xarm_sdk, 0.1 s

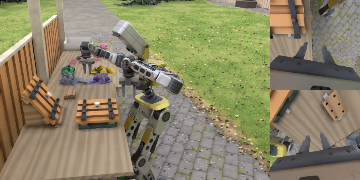R 289 -340 193, 0 0 -100, 52 -86 0, 34. L 322 245 212, 0 0 -100, -74 68 0, 50. Base. Camera 1168 1409 818, -56 -74 -37, -80 61 1
right.set_servo_cartesian([289.3, -340.0, 192.6, 180.0, -0.2, 31.1])
right.set_gripper_position(266)
left.set_servo_cartesian([321.7, 244.5, 211.6, -179.8, 0.1, -132.6])
left.set_gripper_position(385)
base.move(0.0, 0.0, 0.0)

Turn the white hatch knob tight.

right.set_servo_cartesian([289.6, -340.0, 192.4, 179.9, -0.2, 31.1])
left.set_servo_cartesian([310.0, 281.7, 213.6, -179.8, 0.1, -116.1])
